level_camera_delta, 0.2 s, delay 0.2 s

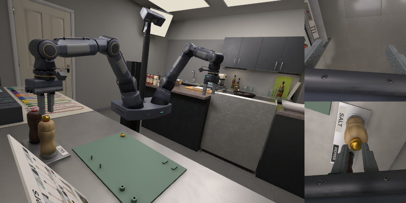R -386 220 552, -1 100 -1, -31 -2 -95, 22. L 399 151 990, 0 100 0, 75 0 66, 110. Base. Camera 1291, 3 25 97, 99 -11 0

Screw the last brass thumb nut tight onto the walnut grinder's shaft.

R536502530500474500518 L500500500500500500500 B500500500
